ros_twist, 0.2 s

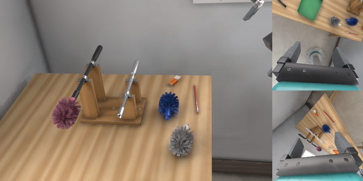R 531 -300 1118, 53 -6 -85, -66 59 -46, 94. L 513 191 1144, 44 -5 -90, 1 -100 6, 94. Camera 730 769 1575, 12 -80 -59, -99 -7 -10

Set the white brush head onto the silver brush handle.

right_twist: {linear: {x: 0.024, y: -0.003, z: -0.033}, angular: {x: -0.25, y: -0.11, z: 0.19}}
right_gripper: {position: 0.094}
left_twist: {linear: {x: 0.000, y: 0.000, z: 0.000}, angular: {x: 0.00, y: 0.00, z: 0.00}}
left_gripper: {position: 0.094}
